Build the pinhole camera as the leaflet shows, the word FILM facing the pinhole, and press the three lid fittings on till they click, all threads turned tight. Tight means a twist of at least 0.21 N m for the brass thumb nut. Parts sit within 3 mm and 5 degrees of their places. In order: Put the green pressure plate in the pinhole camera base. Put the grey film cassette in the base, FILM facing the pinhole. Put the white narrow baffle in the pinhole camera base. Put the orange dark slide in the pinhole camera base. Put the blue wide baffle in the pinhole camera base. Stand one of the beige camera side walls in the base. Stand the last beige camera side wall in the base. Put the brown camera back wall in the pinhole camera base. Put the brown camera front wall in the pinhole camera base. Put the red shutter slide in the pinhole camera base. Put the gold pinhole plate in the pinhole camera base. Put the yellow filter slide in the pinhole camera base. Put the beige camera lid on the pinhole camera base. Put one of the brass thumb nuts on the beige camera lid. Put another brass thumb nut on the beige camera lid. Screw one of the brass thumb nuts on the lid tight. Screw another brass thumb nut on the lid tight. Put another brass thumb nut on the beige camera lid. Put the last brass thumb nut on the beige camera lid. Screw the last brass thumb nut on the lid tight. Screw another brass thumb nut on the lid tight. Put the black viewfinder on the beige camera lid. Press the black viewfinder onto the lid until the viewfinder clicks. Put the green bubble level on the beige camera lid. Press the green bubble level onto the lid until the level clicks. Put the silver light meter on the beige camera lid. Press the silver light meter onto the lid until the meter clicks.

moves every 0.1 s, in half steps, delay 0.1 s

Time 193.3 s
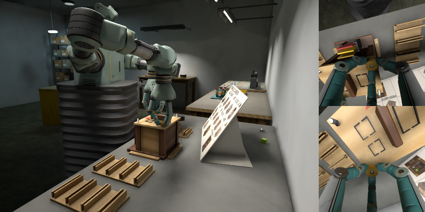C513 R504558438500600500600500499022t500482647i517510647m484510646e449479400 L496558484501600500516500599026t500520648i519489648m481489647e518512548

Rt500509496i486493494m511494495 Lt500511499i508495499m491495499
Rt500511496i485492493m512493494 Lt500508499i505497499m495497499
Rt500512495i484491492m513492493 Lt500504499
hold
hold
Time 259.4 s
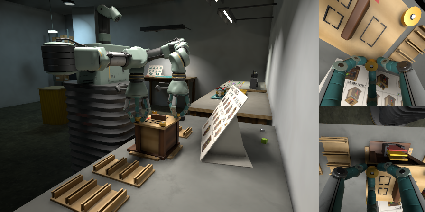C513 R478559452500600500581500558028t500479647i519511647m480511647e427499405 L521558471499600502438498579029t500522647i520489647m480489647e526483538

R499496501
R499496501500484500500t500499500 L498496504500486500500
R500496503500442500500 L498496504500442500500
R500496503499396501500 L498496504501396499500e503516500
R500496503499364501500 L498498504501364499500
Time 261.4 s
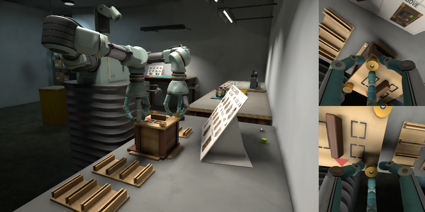C513 R479558451500600500432500427037t500473647i523513647m477513647e428482407 L521558471499600502574502433037t500527647i523487647m477487647e529493540

R500498503500348500500 L498496504501350499500e500530497
R499498501499350501500 L500496503500350497500
R499496501500350500500e505474509 L500498503502350496500
R499496501500350500500 L500498503503350497500
R500496503500348500500 L497496503503352497500
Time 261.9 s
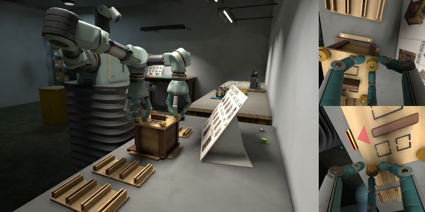C513 R479558451500600500535500406037t500473647i523513647m477513647e428477408 L521558471499600501594501534037t500527647i523487647m477487647e529498540

R500498503500348500500 L497498503503352497500e494536497
R500498503499350501500 L498498504502352496500
R500496503500364500500t500506500i495498500m505498500 L498498504500364497500t500494500i495503500m505502500
R498498504500404500500 L498498504501404499500
R498498504500448500500t500506500i495497500m505498500 L498498504500450500500t500494500m505503500
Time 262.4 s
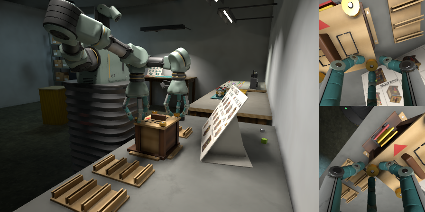C513 R479558451500600500599500488036t500474647i522513647m477513647e429472410 L521558471499600502514498599035t500526647i523487647m478487647e529505540

Rt500506500i495497500m505497500 L497496503500482500500t500494500i495503500m505503500
Rt500506500i498498500m505497500 Lt500494500i495503500m501501500
Rt500506500i500500499m503498500 Lt500494500i499500500
Rt500504498i494496497m505497497 Lt500496498i495502497m506504497
Rt500507496i489493495m510494495 L500498503t500493496i490505495m512507494
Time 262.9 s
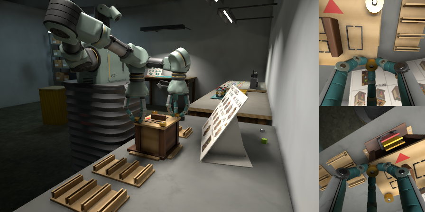C513 R479558451500600500599500511024t500482648i518511647m482510648e429471410 L521558471499600502491498600024t500518648i518490648m481489648e529506540

Rt500508495i488492494m511494493 Lt500495497i493504497m509505496
Ri489493495m511494495 Lt500499500i499501500m501501500
Rm510495495 Lt500501501i502499501m497499501
Lt500503501i503498501m496498501
Lt500504500i504498500m496498500
Lt500507500i505497500m495497500
Lt500511499i508495499m492496499
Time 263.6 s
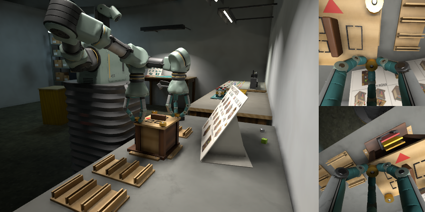C513 R479558451500600500599500511022t500482647i517510647m483510647e429471410 L521558471499600502492498600029t500520648i520489648m479487648e529506540

Lt500508499i505497499m495498499
Lm498499499
hold
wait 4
L498496504499500499500
L498496504497500497500
